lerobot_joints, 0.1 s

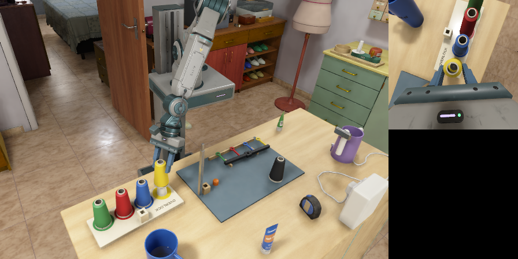R joints 7 43 -32 116 -111 -9 -36, 491 -322 143, 22 -35 -91, -85 -52 -1, 43. Torso joints 599. Base. Camera 1194 -601 839, -71 41 -58, 48 88 3
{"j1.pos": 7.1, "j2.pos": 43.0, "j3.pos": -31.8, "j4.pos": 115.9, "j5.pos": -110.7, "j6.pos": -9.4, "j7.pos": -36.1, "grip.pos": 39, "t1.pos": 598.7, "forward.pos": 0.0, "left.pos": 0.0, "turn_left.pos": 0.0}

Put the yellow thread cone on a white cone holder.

{"j1.pos": 9.6, "j2.pos": 43.2, "j3.pos": -28.6, "j4.pos": 115.8, "j5.pos": -109.1, "j6.pos": -7.3, "j7.pos": -38.4, "grip.pos": 32, "t1.pos": 598.7, "forward.pos": -0.2, "left.pos": 0.0, "turn_left.pos": 0.0}
